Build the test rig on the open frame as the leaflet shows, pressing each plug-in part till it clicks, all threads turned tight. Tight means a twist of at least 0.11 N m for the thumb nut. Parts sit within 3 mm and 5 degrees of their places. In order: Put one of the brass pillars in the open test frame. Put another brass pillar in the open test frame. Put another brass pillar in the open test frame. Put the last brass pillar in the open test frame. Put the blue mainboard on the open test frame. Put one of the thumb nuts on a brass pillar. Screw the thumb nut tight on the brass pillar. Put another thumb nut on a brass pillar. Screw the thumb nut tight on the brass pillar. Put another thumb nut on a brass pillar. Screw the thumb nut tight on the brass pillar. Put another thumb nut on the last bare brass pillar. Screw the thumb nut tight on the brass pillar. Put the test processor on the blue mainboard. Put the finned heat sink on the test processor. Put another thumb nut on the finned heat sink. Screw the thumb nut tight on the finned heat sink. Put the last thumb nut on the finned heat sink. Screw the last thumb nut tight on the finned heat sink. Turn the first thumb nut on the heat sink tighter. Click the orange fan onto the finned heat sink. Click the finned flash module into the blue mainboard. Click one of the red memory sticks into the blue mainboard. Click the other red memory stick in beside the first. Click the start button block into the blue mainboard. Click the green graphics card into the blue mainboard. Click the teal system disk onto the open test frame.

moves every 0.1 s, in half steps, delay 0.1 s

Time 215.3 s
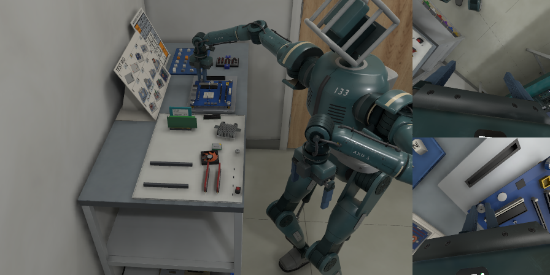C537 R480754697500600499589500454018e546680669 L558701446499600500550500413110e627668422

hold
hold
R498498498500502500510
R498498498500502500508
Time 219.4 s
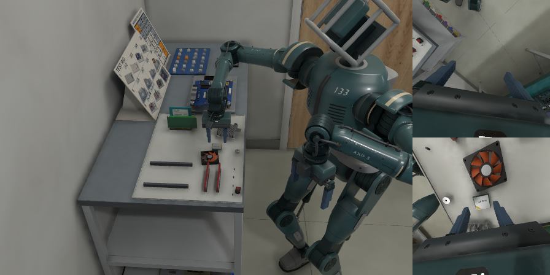C537 R497754571501600500400501507053e515691644 L558701446499600500550500413110e627668422

hold
hold
R500504500
R498510500
R498520500498500500500
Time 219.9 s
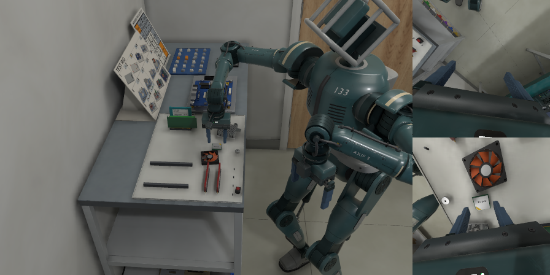C537 R497754572501600500400501508053e515691644 L558701446499600500550500413110e627668422

R498526500
R500522500
R500514500
R500508500
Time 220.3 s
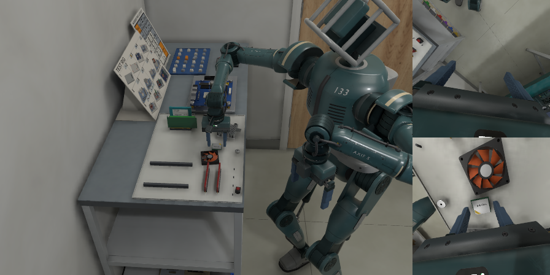C537 R497759572501600499400501508053e515692644 L558701446499600500550500413110e627668422

R500506500
hold
R500500500
R500498500500500500480
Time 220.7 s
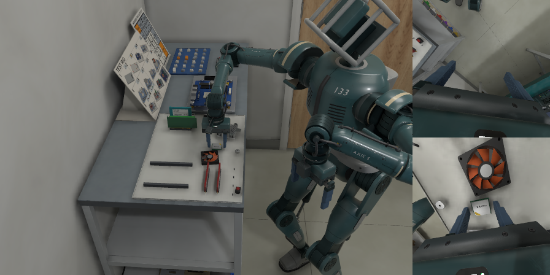C537 R497760572501600499400501508053e515693644 L558701446499600500550500413110e627668422

hold
R500500500
hold
hold
